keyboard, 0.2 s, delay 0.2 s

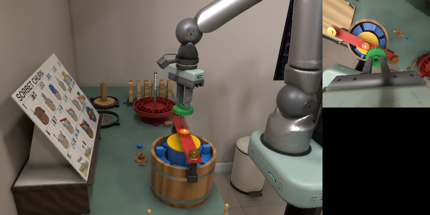R 81 345 787, -1 100 0, -62 0 79, 22. Base. Camera 632, 1 41 91, 100 -3 0

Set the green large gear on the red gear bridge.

> f7 x10
